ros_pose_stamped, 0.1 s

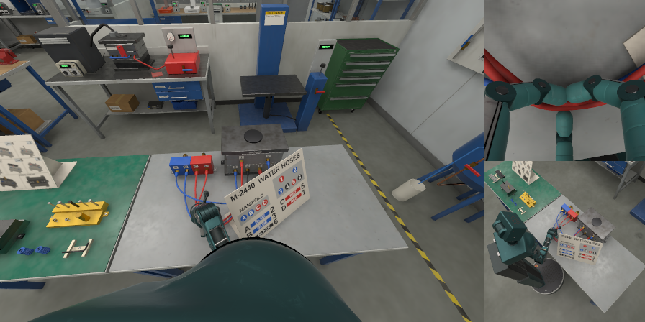R 317 225 22, 6 -8 -100, -36 -93 5, 11, tips 0 -5 138, 9 5 138, -23 13 138. Base. Camera 104 17 800, 61 14 -78, 22 -98 0
pose: {position: {x: 0.3172, y: 0.2246, z: 0.0215}, orientation: {x: 0.982, y: -0.184, z: 0.035, w: 0.034}}
gripper: {position: 0.0112}
thumb: {thumb_x: 0.0000, thumb_y: -0.0048, thumb_z: 0.1381}
index: {index_x: 0.0086, index_y: 0.0050, index_z: 0.1384}
middle: {middle_x: -0.0233, middle_y: 0.0135, middle_z: 0.1379}
base: {forward: 0.0000, left: 0.0000, turn_left: 0.000}

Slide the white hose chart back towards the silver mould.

pose: {position: {x: 0.3281, y: 0.2369, z: 0.0355}, orientation: {x: 0.981, y: -0.179, z: 0.054, w: 0.045}}
gripper: {position: 0.0000}
thumb: {thumb_x: 0.0000, thumb_y: -0.0034, thumb_z: 0.1365}
index: {index_x: 0.0016, index_y: 0.0010, index_z: 0.1364}
middle: {middle_x: -0.0215, middle_y: 0.0126, middle_z: 0.1368}
base: {forward: 0.0001, left: 0.0000, turn_left: 0.000}
